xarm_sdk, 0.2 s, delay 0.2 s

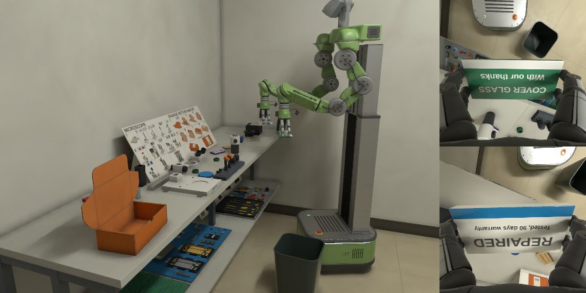R 447 -280 143, 0 -1 -100, 0 100 -1, 126, tips 18 -91 135, 18 91 135, -18 91 135, -18 -93 135. L 388 116 146, 0 0 -100, 0 100 0, 126, tips 19 83 141, 18 -84 140, -18 -84 140, -18 84 140. Base. Camera 777 2125 596, 0 -97 -25, -100 1 -2
right.set_servo_cartesian([447.0, -280.2, 143.3, -179.7, 0.1, -180.0])
right.set_gripper_position(850)
right.move_thumb(18.3, -91.0, 134.8)
right.move_index(18.4, 91.4, 135.0)
right.move_middle(-18.4, 91.3, 135.1)
right.move_ring(-18.4, -92.5, 134.8)
left.set_servo_cartesian([387.9, 116.0, 145.7, 180.0, -0.2, 180.0])
left.set_gripper_position(850)
left.move_thumb(18.6, 83.3, 140.8)
left.move_index(18.4, -84.5, 140.0)
left.move_middle(-18.4, -84.1, 140.4)
left.move_ring(-18.4, 83.7, 140.5)
base.move(0.0, 0.0, 0.0)

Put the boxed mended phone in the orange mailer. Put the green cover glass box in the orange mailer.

right.set_servo_cartesian([447.3, -280.3, 143.7, -179.7, 0.1, -180.0])
right.move_thumb(18.3, -80.7, 140.7)
right.move_index(18.4, 73.8, 143.7)
right.move_middle(-18.4, 73.8, 143.7)
right.move_ring(-18.4, -72.7, 144.8)
left.set_servo_cartesian([388.0, 115.8, 145.7, 179.9, -0.2, 180.0])
left.move_thumb(18.6, 70.7, 146.1)
left.move_index(18.4, -67.1, 147.1)
left.move_middle(-18.4, -65.8, 147.6)
left.move_ring(-18.4, 63.6, 147.9)
base.move(-114.2, 35.1, 10.0)
